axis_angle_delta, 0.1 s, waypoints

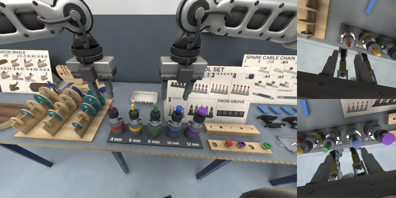R 353 -156 251, 0 1 -100, -20 -98 0, 62. L 415 76 248, -1 0 -100, -24 -97 0, 36. Base. Camera 123 -18 462, 73 -16 -66, -21 -98 0

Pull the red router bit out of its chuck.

right position: 0.3 -0.1 -0.6; rotation: -0.30 -0.49 -0.82 0.9
left position: 0.4 -0.6 -0.4; rotation: -0.13 -0.33 -0.94 1.7; gripper: 3.5
base: -0.1 0.0 0.0
